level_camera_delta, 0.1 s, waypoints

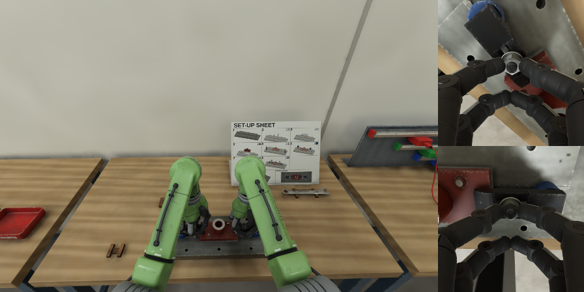R 88 617 381, 1 100 -7, 100 0 7, 12, tips 18 -14 147, 18 14 146, -18 6 144, -18 -7 144. L -75 618 383, 5 100 -4, 60 0 80, 11, tips 19 14 147, 18 -13 146, -18 -5 143, -18 6 143. Base. Camera 703, 0 58 81, 100 0 0

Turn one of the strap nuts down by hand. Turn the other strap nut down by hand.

R497500501499511500489t500511495i500487495m500494497r500506497 L496502497500532499489t500483493i500521491m500512494r500488494 B500500500
